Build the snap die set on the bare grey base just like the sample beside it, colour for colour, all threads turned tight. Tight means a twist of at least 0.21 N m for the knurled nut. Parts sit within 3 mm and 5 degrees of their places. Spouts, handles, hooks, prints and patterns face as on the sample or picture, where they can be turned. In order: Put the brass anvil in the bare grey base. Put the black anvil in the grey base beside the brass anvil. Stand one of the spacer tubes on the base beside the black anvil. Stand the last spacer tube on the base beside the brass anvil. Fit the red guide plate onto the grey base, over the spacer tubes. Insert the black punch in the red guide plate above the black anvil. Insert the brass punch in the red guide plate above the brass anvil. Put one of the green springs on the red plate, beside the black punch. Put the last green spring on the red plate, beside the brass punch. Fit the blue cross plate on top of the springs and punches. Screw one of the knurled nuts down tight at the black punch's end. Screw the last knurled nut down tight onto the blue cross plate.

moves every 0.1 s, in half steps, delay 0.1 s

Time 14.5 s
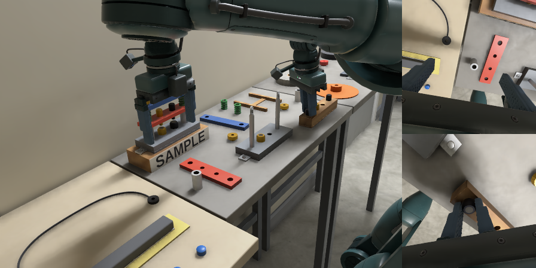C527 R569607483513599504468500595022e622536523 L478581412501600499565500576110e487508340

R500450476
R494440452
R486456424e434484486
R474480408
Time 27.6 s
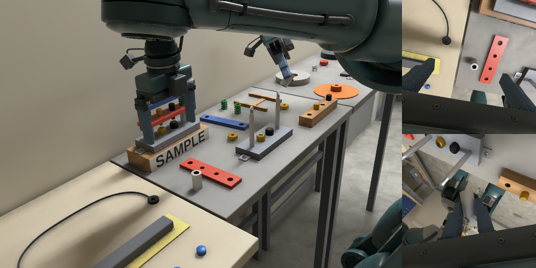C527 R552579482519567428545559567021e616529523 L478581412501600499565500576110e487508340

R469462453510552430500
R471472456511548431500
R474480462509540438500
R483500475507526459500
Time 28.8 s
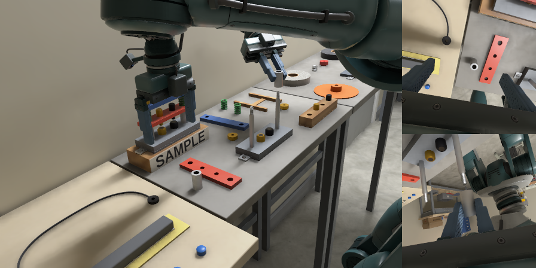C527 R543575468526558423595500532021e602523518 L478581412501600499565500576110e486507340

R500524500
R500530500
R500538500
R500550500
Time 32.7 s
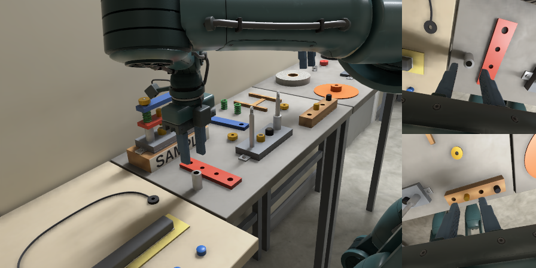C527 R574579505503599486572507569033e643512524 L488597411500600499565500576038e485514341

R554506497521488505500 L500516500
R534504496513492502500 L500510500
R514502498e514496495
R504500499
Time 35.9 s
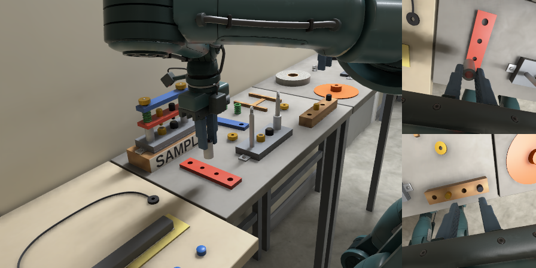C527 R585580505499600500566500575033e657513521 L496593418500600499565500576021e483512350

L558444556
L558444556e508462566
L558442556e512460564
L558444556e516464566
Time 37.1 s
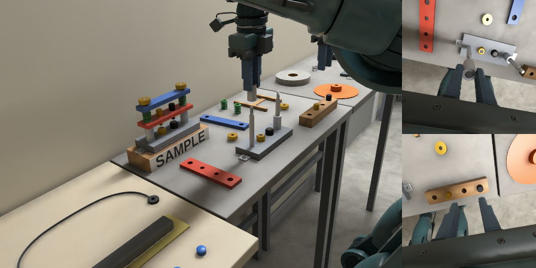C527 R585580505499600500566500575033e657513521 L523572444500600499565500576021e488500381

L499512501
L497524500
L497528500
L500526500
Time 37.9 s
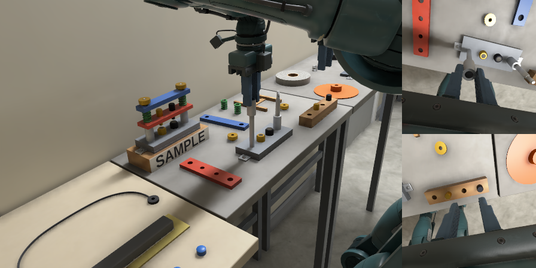C527 R585580505499600500566500575033e657513521 L523582445500600499565500576021e487505383

L500568500e499530517
L500570500e500530518
L501562501
L500552500
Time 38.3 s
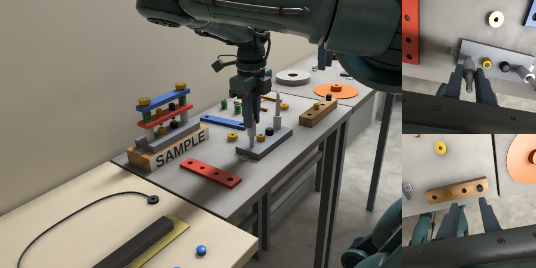C527 R585580505499600500566500575033e657513521 L523597445500600499565501576021e487511386

L500534500
L500520500
L500508500
hold
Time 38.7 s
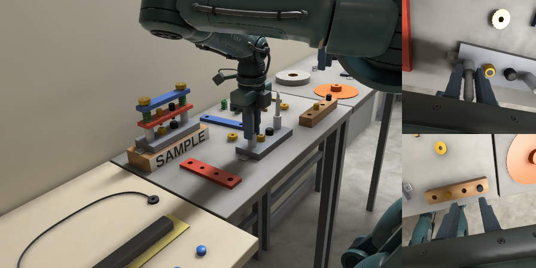C527 R585580505499600500566500575033e657513521 L523604445500600499565500576021e487516388

hold
L500502500500500500512
hold
hold
hold
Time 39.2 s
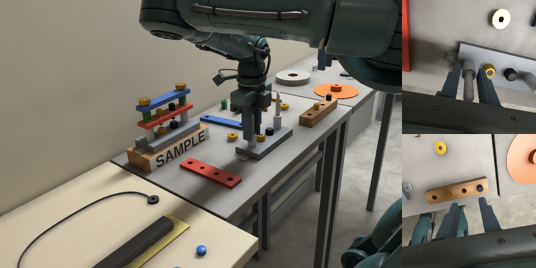C527 R585580505499600500566500575033e657513521 L523604445500600499565500576032e487516388

hold
hold
L500486500500500500523
L496470501
L475458509
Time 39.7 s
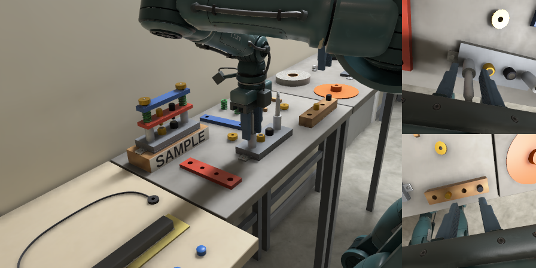C527 R585580505499600500566500575033e657513521 L523602445500600499565500576041e487516388

L450456516
L425476518
L410502510
L410518486
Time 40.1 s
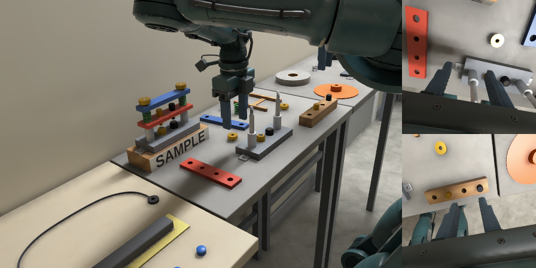C527 R585580505499600500566500575033e657513521 L511596448500600500565500576056e486513383

L419522460e486508445
L442524432e487504431
L465522416
L488526414
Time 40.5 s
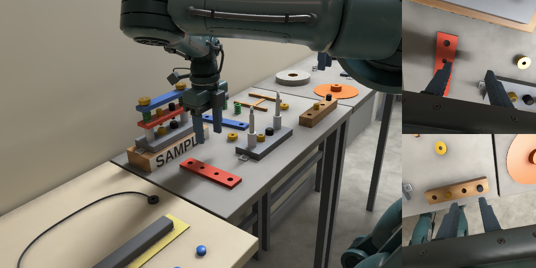C527 R585580505499600500566501575033e657513521 L496600437500600499565500576056e483515372

L500532425
L503532452
L501528480
L502516496
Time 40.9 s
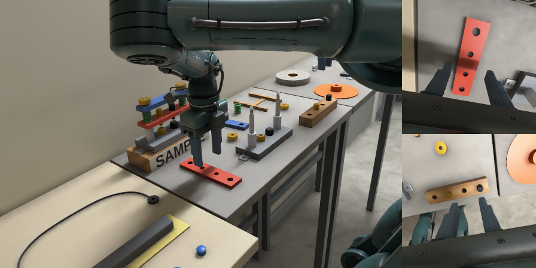C527 R585580505499600500566500575033e657513521 L495607423500600500565500576056e482517358

hold
L500500500
hold
L500502500
L500512500
L501524499
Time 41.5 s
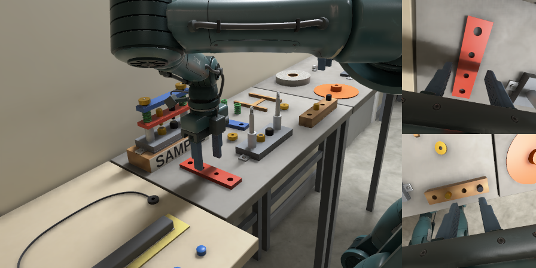C527 R585580505499600500566500575033e657513521 L496608423500600499565500576056e482519358

L501530499
L500528500
L500520500
L501514499
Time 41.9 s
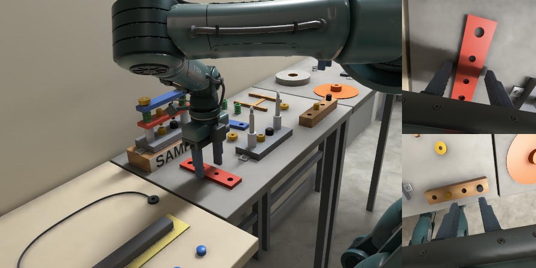C527 R585580505499600500566500575033e657513521 L496614423500600499565500576056e482521360

hold
hold
hold
L499500501500500500460
L499500501500500500460
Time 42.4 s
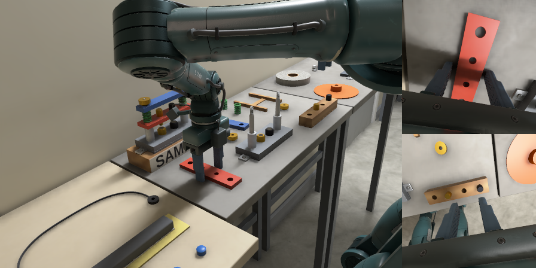C527 R585580505499600500566500575033e657513521 L496616423500600499565500576056e482522360

L501500501500500500460
L500500500500500500460
L500500500500500500460
hold
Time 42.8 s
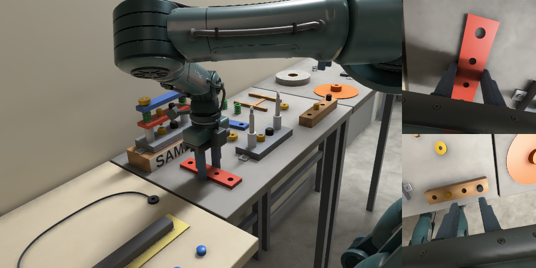C527 R585580505499600500566500575033e657513521 L496616423500600499565500576040e482522360

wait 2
L500484500
L501464501e500476492
L504434504500496500500e502462487
L511412506500490500500e504456483
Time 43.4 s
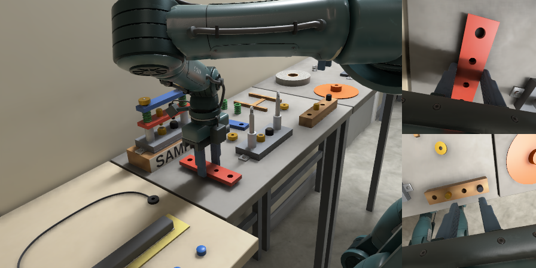C527 R584580505499600500566500575033e657513521 L496612423500600500565500576040e482520360

L519400515500478500500e506452495
L530402524499464499500
L542414535499450499500
L551428543500440500500
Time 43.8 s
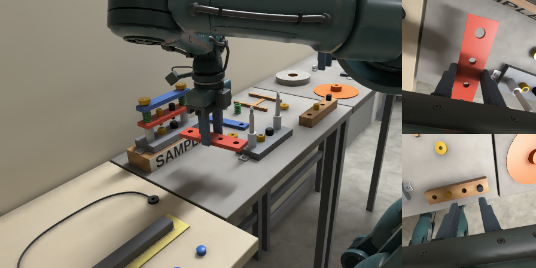C527 R585580505499600500566500575033e657513521 L500592427500600500552500585040e483510359

L558446550500432500500
L561460553500428500500
L563470556500424500500e520468576
L565478555500422500500e525468577
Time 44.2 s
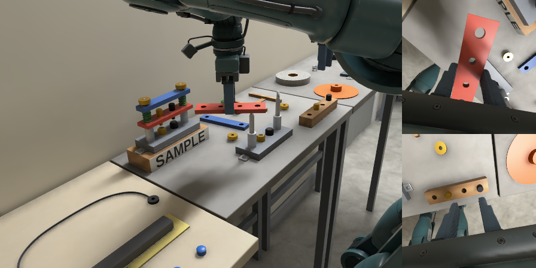C527 R585580505499600500566500575033e657513521 L512579437500600499505501600040e485503370

L566482556500420500500e528470574
L565484555501422499500
L561490553501428499500
L553500547500436500500
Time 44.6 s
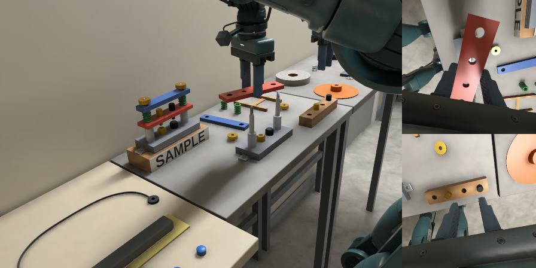C527 R585580505499600500566500575033e657513521 L526575449500600499449501586040e491497387

L534514529500458500500
L513522512500482500500
L501516501501494499500
L500506500
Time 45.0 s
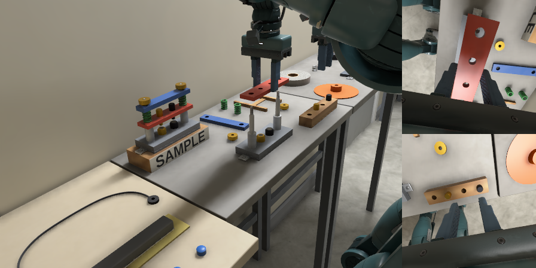C527 R585580505499600500566500575033e657513521 L533578456500600498425501566040e496497397

hold
hold
L500512500
L500524500
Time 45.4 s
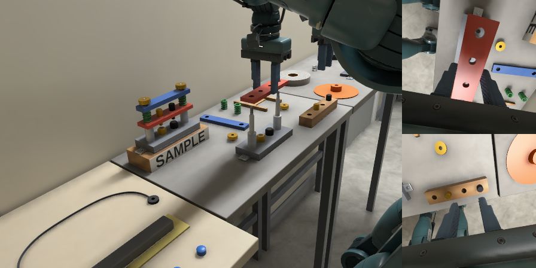C527 R585580505499600500566500575033e657513521 L533579456501600499424501565040e495498397

L501526501
L501522501
L500526500
L499530499
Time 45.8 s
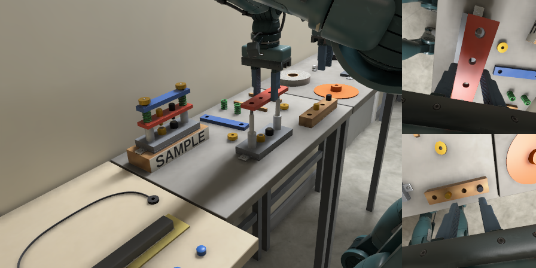C527 R585580505499600500566500575033e657513521 L533584456501600499424501565040e495500399

L500538500e504512513
L500546500
L500548500
L500548500
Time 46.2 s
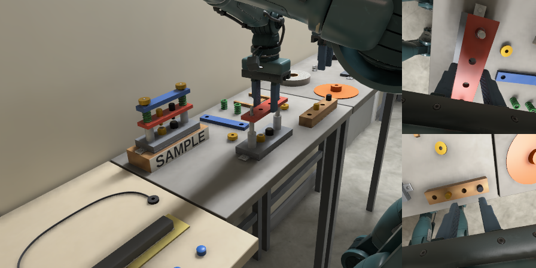C527 R584580505499600500566500575033e657513521 L533591456501600499424501565040e496504401

L500536500
L501524499
L500510500
hold
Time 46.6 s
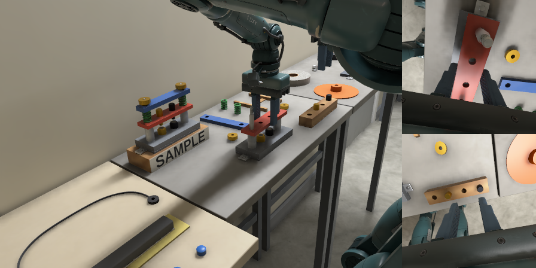C527 R585580505499600500566500575033e657513521 L533600456501600499424501565040e496509403

hold
hold
L500502500499500501512
hold
hold
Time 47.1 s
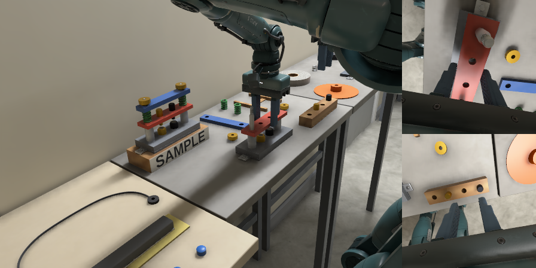C527 R585580505499600500566500575033e657513521 L533601456500600499424501565046e496509403

hold
hold
hold
R501502501500490500500 L500486500
R503504503500476500500 L499466499
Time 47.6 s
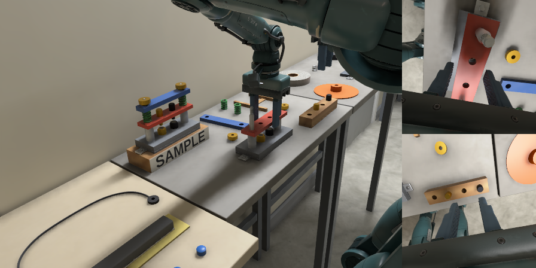C527 R585580505499600500566500575033e657513521 L533601456500600499424501565052e496509404

R504510502500454500500 L493438493500498500500
R507512502500436500500 L482418486500494500500
R508514503500428500500 L462418472500484500500
R508516503500424500500 L443432454500476500500
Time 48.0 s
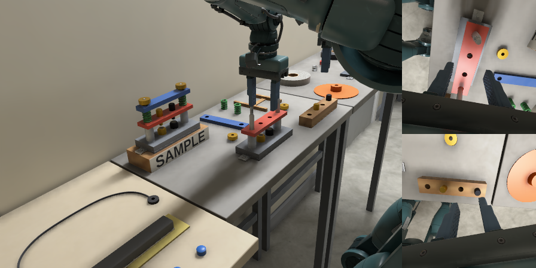C527 R586582505499600500533500594033e658514521 L531586454500600499422501563052e494502398

R507516505500422500500 L427458442500472500500e474472411
R508516503500420500500 L419480436500468500500e476484407
R508516503500420500500 L416494436500466500500
R507514505501422501500e506500497 L416502436500466500500
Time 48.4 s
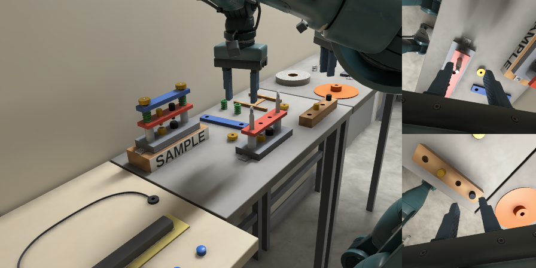C527 R587586506499600500475500597033e660516521 L515578441500600500410500543052e489496379

R507514505501422501500 L416508433499466501500
R508516503500420500500 L415508434499466501500
R508516503501420499500 L415506434500466500500
R507516505501422499500 L416506436500466500500e498534416
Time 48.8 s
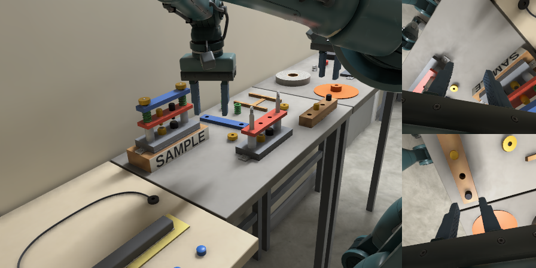C527 R589590507499600500426499567033e662517520 L497580427500600499402500519052e486498360

R507524505500428500500 L420506437499468501500e501536426
R507532505500440500500e500502500 L429506445499472501500e505528439
R504532502500462500500 L448502460500480500500e507512459
R500526500500484500500 L467502475500488500500e503512476
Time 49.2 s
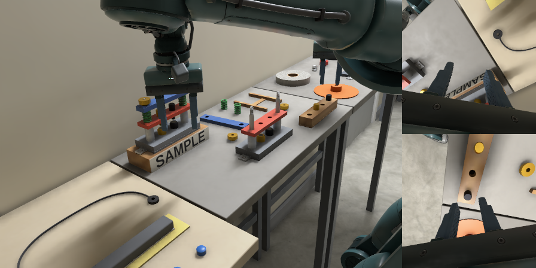C527 R591595508499600500403499524033e662519520 L481581414501600500400501497052e486505343

R501516499 L485500489499494501500e499514490
Le499506499
R500500500500500500500
hold
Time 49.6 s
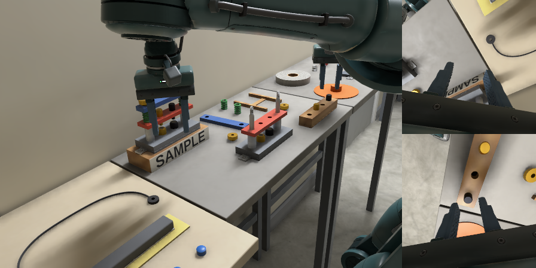C527 R591598508499600500402499520033e661519520 L478581412500600499400500493052e486507340

R500502500
R501516501
R504530502e499516501
R503536500e497520503
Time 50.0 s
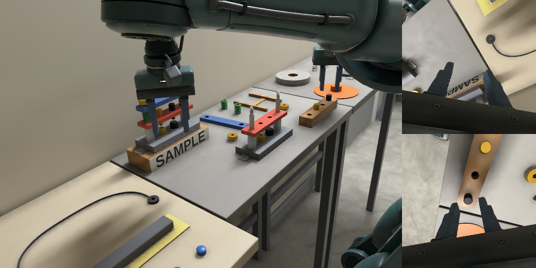C527 R591600508499600500402499520033e661519521 L478581412500600499400500493052e486507340

R501534501e494520503
R500526500e494510503
R500516500
R500506500
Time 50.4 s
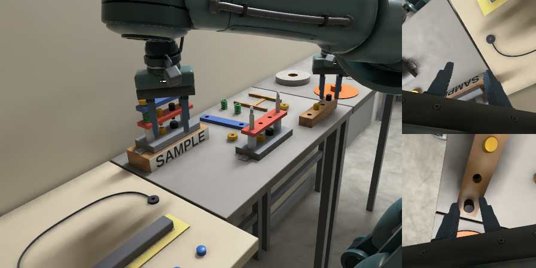C527 R591607508499600500402499520033e660523521 L478581412500600499400500493052e487507340

hold
hold
hold
R500500500500500500467
hold
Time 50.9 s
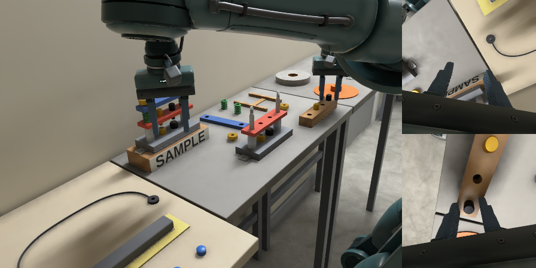C527 R591607508499600500402499520033e660523521 L478581412500600499400500493052e487507340

hold
hold
hold
hold
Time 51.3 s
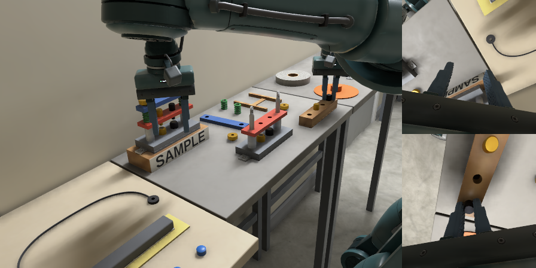C527 R591607508499600500402499520016e660523521 L478581412500600499400500493052e487507340

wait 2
R500486500
R500466500
R495438497
R484418488
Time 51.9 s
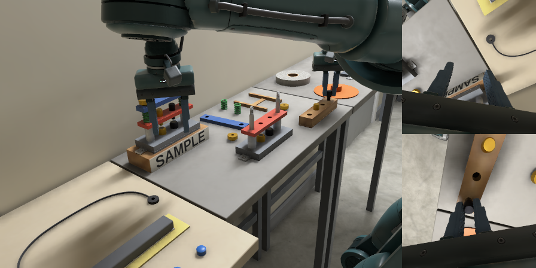C527 R591602508499600500402499520016e661522521 L478581412500600499400500493052e487507340

R461424468
R441440448
R427452439e403460520
R423460435
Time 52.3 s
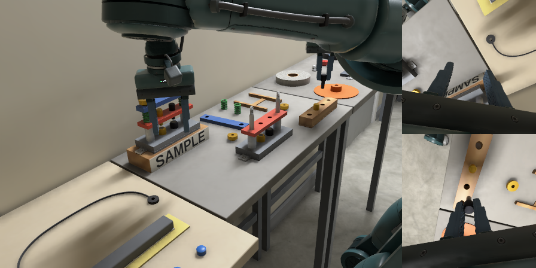C527 R581587500499600500402499520016e654517523 L478581412500600499400500493052e487507340

R422462433
R423462435
R423462435
R423464435e396468480
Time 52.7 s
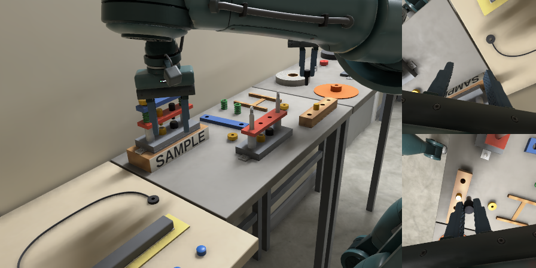C527 R565578486499600500402499520016e631510524 L478581412500600499400500493052e486507340

R422466433
R420470435
R422490433
R426514438
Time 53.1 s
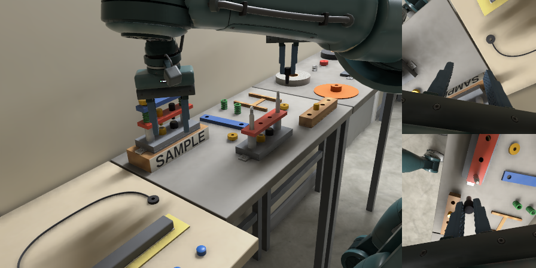C527 R548572471499600500402499520016e608504518 L478581412500600499400500493052e486507340

R445546453
R466568471e450528477
R485560489
R496538498
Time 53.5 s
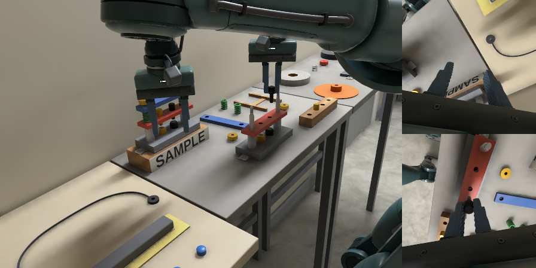C527 R537582462500600500402499520016e592508511 L478581412500600499400500493052e486507340

R500520500
hold
hold
hold
R499510499
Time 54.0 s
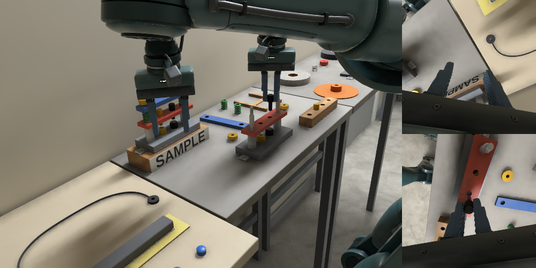C527 R537586462499600500402499520016e591510510 L478581412500600499400500493052e486507340

R497520497
R499522499
R499518501
R499514501
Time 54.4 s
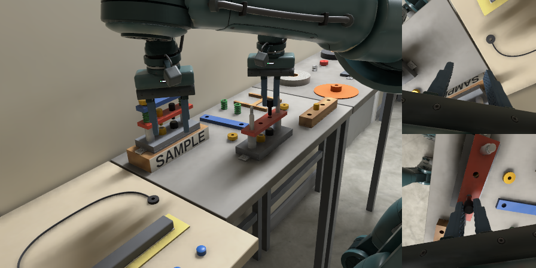C527 R537589461499600500402499520016e590512510 L478581412500600499400500493052e486507340

R500512500
R501516499
R501520499
R500522500
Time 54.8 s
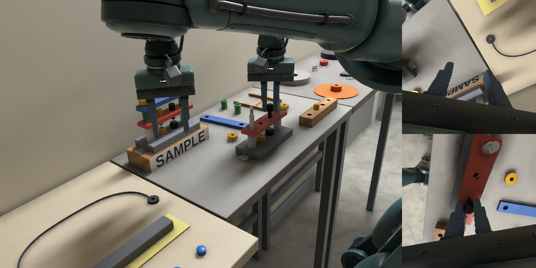C527 R537592461499600500402499520016e589514510 L478581412500600499400500493052e486507340

R500520500
R500516500
R500510500
hold
